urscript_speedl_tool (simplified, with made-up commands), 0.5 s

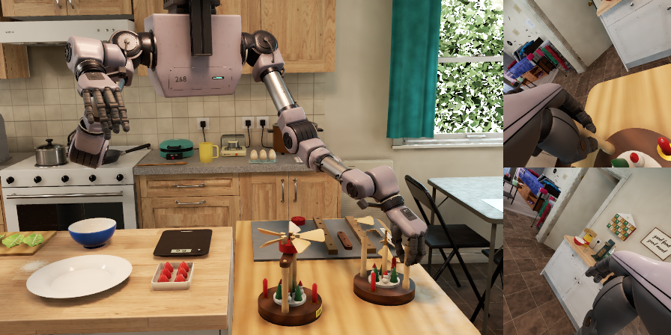R -294 134 1006, 13 97 -22, 50 -26 -83, 96, tips 15 -12 123, 26 105 124, 5 106 125, -16 106 122, -40 102 103. L 398 516 1182, 3 100 -1, -57 3 82, 4, tips 15 -36 124, 21 -56 125, 5 -56 125, -12 -43 56, -28 -40 51. Base. Camera 1485, 0 21 98, 100 2 0

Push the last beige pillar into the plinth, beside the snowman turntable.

right: speedl(in_tool([0.000, 0.000, 0.000, 0.00, 0.00, 0.00]), a=5)
right: rq_move(0)
right: set_thumb([0.000, 0.000, 0.000])
right: set_index([0.000, 0.000, 0.000])
right: set_middle([0.000, 0.000, 0.000])
right: set_ring([0.000, 0.000, 0.000])
right: set_little([0.000, 0.000, 0.000])
left: speedl(in_tool([0.000, -0.004, -0.004, 0.00, 0.00, 0.00]), a=5)
left: rq_move(255)
left: set_thumb([0.000, 0.000, 0.000])
left: set_index([0.000, 0.000, 0.000])
left: set_middle([0.000, 0.000, 0.000])
left: set_ring([0.000, 0.000, 0.000])
left: set_little([0.000, 0.000, 0.000])
set_base([0.000, 0.000, 0.000])
